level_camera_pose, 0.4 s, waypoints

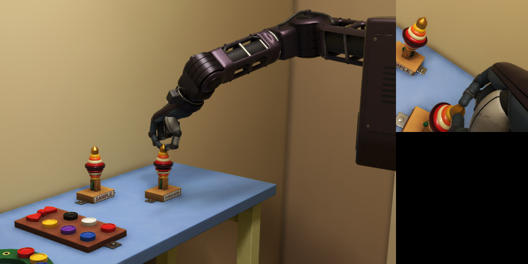R -68 321 1255, -4 100 -4, -70 0 71, 5, tips 15 26 91, 15 49 92, 5 38 53, -8 35 48, -18 34 44. Camera 424, 0 22 98, 100 -2 0
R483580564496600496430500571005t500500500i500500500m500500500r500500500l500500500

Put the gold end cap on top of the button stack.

R483582564496600496430500571000t500505498i501495497m500500501l500500501
